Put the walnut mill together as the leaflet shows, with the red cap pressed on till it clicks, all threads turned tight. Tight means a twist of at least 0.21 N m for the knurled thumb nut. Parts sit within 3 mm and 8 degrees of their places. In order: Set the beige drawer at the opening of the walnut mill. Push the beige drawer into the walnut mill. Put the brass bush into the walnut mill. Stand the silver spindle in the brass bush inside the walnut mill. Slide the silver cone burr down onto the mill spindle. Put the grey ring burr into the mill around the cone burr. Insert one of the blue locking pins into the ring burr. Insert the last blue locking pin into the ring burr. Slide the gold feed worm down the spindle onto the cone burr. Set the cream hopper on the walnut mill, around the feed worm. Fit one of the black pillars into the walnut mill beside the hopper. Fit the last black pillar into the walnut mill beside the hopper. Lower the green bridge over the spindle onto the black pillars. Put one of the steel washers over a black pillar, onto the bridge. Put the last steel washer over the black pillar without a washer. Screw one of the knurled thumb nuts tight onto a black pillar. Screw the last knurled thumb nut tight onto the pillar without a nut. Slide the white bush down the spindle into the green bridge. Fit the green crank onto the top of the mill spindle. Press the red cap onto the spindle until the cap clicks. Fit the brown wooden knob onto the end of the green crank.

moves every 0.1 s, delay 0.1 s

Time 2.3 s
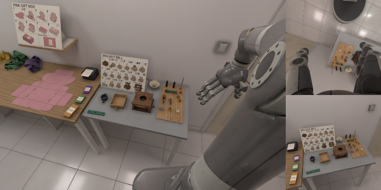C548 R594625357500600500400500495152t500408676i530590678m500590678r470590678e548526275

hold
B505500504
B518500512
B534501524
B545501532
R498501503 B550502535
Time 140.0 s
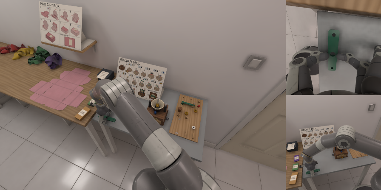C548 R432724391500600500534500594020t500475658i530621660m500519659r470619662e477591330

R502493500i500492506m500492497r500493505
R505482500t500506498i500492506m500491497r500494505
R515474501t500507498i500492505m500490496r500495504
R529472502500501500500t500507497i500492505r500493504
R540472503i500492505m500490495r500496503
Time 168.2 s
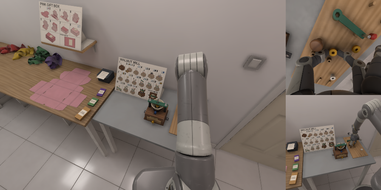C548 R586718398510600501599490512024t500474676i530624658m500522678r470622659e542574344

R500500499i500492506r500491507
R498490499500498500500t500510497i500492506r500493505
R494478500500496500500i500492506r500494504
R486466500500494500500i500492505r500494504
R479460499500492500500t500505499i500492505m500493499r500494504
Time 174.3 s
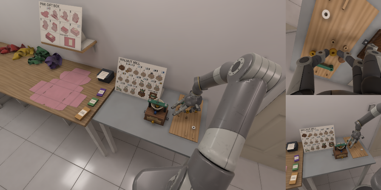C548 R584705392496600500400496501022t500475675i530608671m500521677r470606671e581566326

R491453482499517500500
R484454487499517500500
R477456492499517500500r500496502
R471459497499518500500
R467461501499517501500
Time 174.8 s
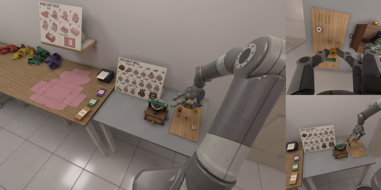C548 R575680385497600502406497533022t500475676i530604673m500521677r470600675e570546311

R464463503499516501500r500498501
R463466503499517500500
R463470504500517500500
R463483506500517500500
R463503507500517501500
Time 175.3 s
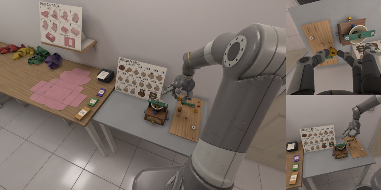C548 R556661387498600503422497562022t500475676i530603673m500521677r470597676e555537304

R467517508500515501500
R473522507500512500500
R481520505500509500500
R488515503500505501500
R495510502500502501500
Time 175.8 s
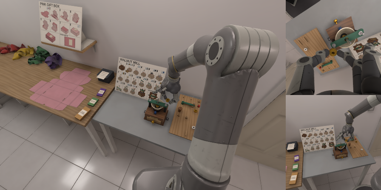C548 R541670390498600502439497579022t500475676i530603673m500521677r470597676e549540310

R499508500500501500500
R500507500
R499503500
hold
hold
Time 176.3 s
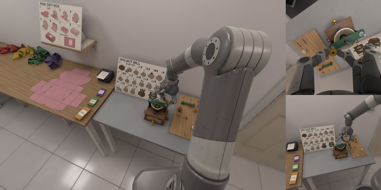C548 R540674391498600502440497580022t500475676i530603673m500521677r470597676e549542313

hold
R500502500500500499500
R500505500
R500507500500500499500
R500507500
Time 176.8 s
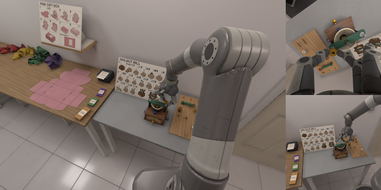C548 R540675391499600502440497580022t500475676i530603673m500521677r470597676e548542314

R500508500
R500509500
R500506500
hold
R500500500500500500500
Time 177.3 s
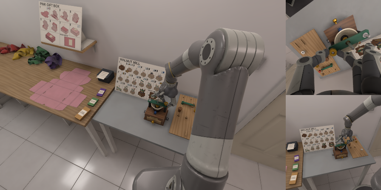C548 R540679391500600502440498580022t500475676i530603673m500521677r470597676e548543316

hold
R498500501499501500500t500507498i500503498m500491498r500499500
R486501508499508500500t500502499i500501499m500497499
R475501516498515500500t500499500i500501500m500501500r500501500
R471501518499517500500t500501499m500505500r500501500
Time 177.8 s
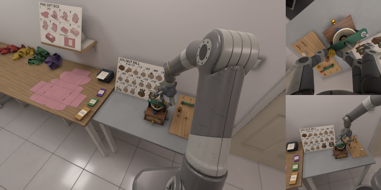C548 R537679393500600500447500585025t500469677i530601674m500518676r470596676e546544318

R479501518501517500500t500506498m500507501
R495500517501518500500t500505498i500501499m500506500
R507500515500518500500t500499499i500511493m500507501r500513492
R517500513501518500500t500497500i500514490r500520487
R526501508501518500500i500516488m500504501r500520487
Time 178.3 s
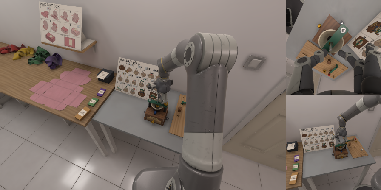C548 R532679401500600500478500598034t500470676i530609670m500527677r470603672e541548323

R532500499500518500500r500515489
R536501490500517500500t500494501i500509493m500502500r500509493
R531502484500515500500t500488503i500509492r500505495
R520503482500511500500t500484504i500505496m500501500r500503497
R505502485500506500500t500484504i500504496
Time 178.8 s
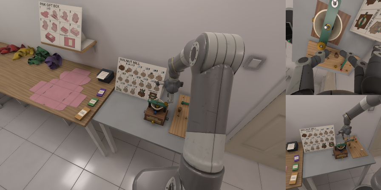C548 R547679399500600500511500599034t500473674i530622659m500530678r470623659e544548322

R494500489t500493501
R485500495t500501500
R479500501t500504499
R478500508t500505499
R477499514t500507499
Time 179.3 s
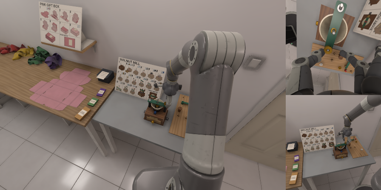C548 R541679395500600500514500599047t500460677i530625657m500530678r470624657e542546320

R481499517t500511498
R488500516t500514498
R498500513t500512498
R506500510t500504499
R514500504t500499500
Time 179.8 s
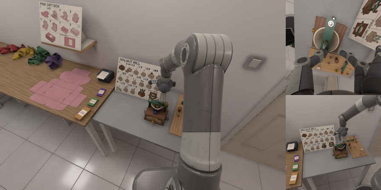C548 R535679402500600500514500599036t500471675i530625657m500530678r470624657e539549324

R520500498t500497501
R523500491t500495501
R524500485t500492502
R521502483t500487503
R514503483t500484504
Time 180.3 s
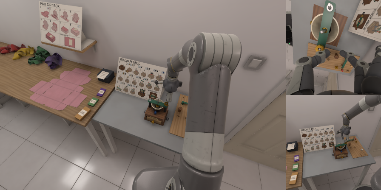C548 R545679400500600501514499599029t500478673i530625657m500530678r470624657e543548323

R502502486t500484503
R494500489t500492501
R486500496t500501500
R480500501t500504499
R478500508t500505499
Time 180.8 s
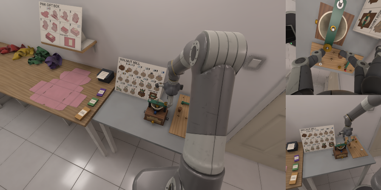C548 R544679395500600500514500599045t500462677i530625657m500530678r470624657e543546320

R477499514t500507499
R481500517t500511499
R488500516t500514498
R498500513t500512498
R506500510t500505499
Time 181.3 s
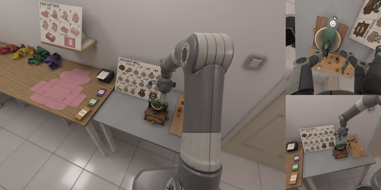C548 R535679401500600500514500599039t500468676i530625657m500530678r470624657e539548323

R514500504500500500500t500499500
R520499498t500497501
R523500492t500495501e513496495
R524500485t500492502
R521502482t500488503
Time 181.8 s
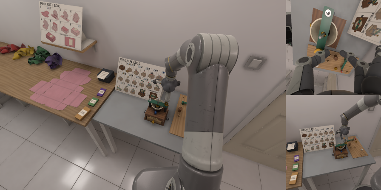C548 R543679402500600501514499599029t500478673i530625657m500530678r470624657e542549323

R514503483t500484504
R502501486t500484503
R494500490t500492501
R486500496t500501500
R480500501t500504499
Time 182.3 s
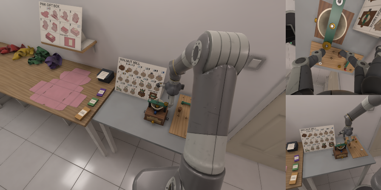C548 R546679395500600500514500599045t500462677i530625657m500530678r470624657e545546320

R478500508t500505499
R478500514t500508499
R481500517t500512498
R488499516t500514498
R498499513t500513497
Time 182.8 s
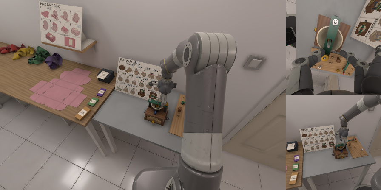C548 R535679399500600500514500599043t500464676i530625657m500530678r470624657e540548322

R506500510t500504499
R514500505t500498500
R521500498t500496501
R523500492
R523501485t500492502
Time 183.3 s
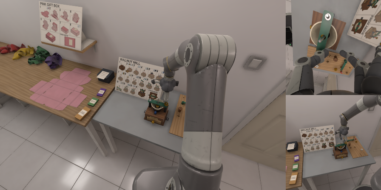C548 R541679403500600501514499599032t500475674i530625657m500530678r470624657e542549324

R520502483t500488503
R513502484t500485504
R506501490t500485503
Rt500494501
Rt500501500
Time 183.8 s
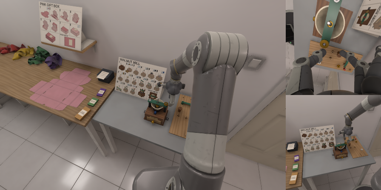C548 R548679397500600500514500599043t500464676i530625657m500530678r470624657e545547321

Rt500504499
R499500499
R496500496
R493500493
R486500495t500501500
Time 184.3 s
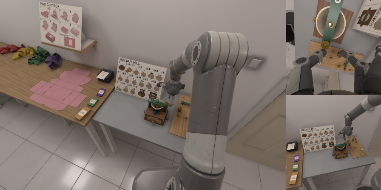C548 R547679396500600500514500599041t500466676i530625657m500530678r470624657e545547321

R479500501
R476500508
R476500515t500505499
R481501517t500510499
R488501516t500513498
